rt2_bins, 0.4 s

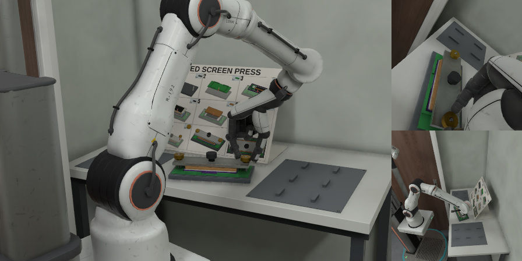R 569 107 66, -1 6 -100, -25 97 6, 14, tips 21 41 177, 22 89 178, 9 63 98, -14 58 88, -31 57 79. Base. Camera -497 -710 519, 70 66 -27, 68 -73 -3

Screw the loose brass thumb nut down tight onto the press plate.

0 128 128 128 128 128 128 241 113 134 128 143 122 128 128 128 128 128 128 128 128 128 128 128 128 128
